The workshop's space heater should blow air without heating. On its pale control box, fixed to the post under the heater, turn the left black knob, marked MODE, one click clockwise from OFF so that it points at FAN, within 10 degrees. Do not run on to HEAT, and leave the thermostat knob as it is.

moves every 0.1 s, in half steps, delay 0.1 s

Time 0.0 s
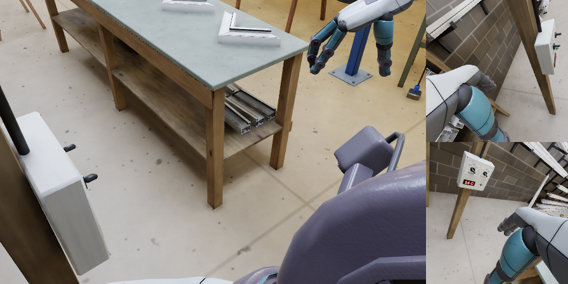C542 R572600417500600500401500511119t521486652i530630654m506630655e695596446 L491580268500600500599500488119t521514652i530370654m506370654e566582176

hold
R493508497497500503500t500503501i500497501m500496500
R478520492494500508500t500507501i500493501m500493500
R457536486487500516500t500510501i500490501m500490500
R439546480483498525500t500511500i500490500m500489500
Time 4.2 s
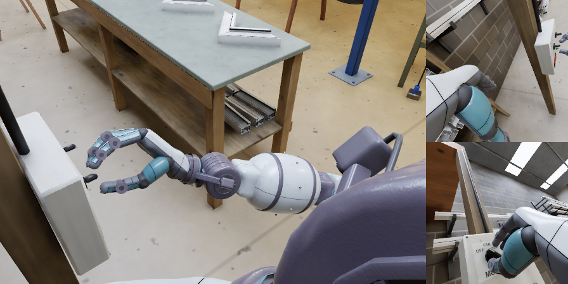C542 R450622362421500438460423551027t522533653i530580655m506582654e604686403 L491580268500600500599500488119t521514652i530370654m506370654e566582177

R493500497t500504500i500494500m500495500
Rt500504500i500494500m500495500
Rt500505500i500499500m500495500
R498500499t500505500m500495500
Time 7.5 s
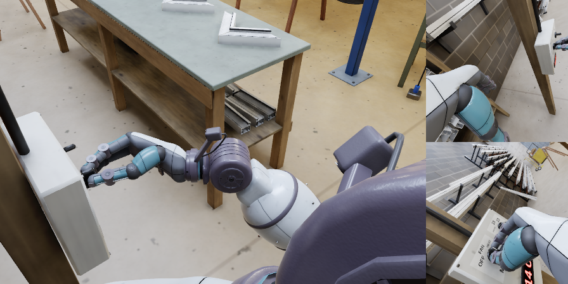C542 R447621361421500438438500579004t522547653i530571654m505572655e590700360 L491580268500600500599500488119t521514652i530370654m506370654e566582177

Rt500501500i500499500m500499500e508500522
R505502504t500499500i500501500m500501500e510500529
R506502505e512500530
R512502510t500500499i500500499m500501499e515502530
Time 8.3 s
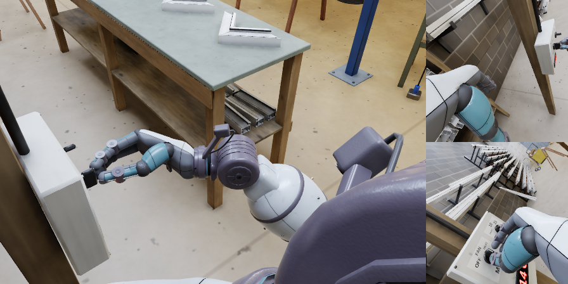C542 R452622365421501438438500579010t522544653i530574654m505575655e595702369 L491580268500600500599500488119t521514652i530370654m506370654e566582177

R578500563t500488500i500511500m500510500e554524554
R575500560t500488500i500511500m500511500e553520553
R565500553t500488500i500511500m500511500e549516547
R548500539t500488500i500511500m500511500e538510536
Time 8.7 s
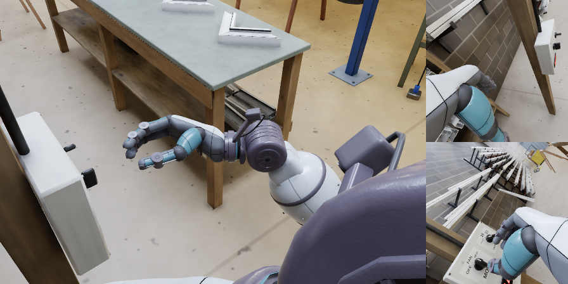C542 R467622377421501438438500579038t522530653i530588654m505587655e605707379 L491580268500600500599500488119t521514652i530370654m506370654e566582176

R533500526t500488500i500511500m500511500e526506526
R517502514t500489500i500511500m500511500
Rt500489500i500511500m500511500
R500500503i500507500
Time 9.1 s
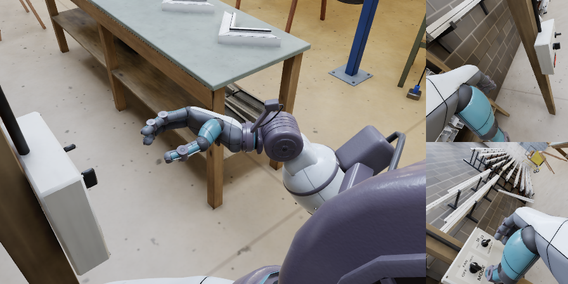C542 R475622383421501438438500579066t522515653i530602654m505601655e610708385 L491580268500600500599500488119t521514652i530370654m506370654e566582176

Ri500503500
hold
hold
hold
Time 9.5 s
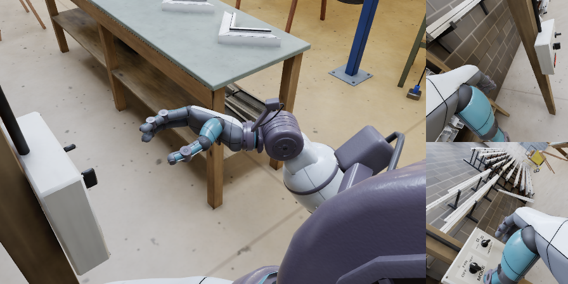C542 R475622383422501438438500578080t522508653i530609654m505608655e611708385 L491580268500600500599500488119t521514652i530370654m506370654e566582177

hold
hold
hold
hold
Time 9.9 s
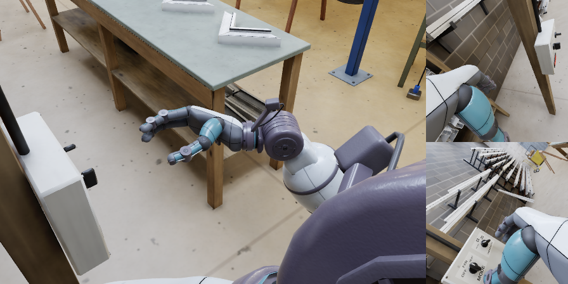C542 R475622383422501438438500578080t522508653i530609654m505609655e611708385 L491580268500600500599500488119t521514652i530370654m506370654e566582177

hold
hold
hold
hold
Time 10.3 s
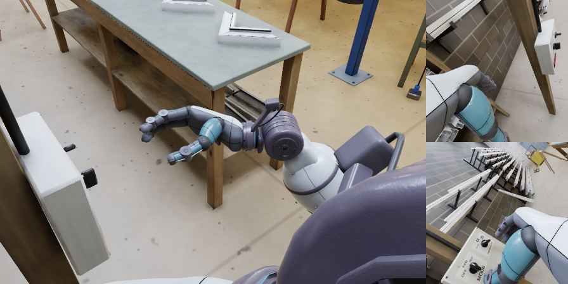C542 R475622383422501438438500578080t522508653i530609654m505609655e611708385 L491580268500600500599500488119t521514652i530370654m506370654e566582177

done
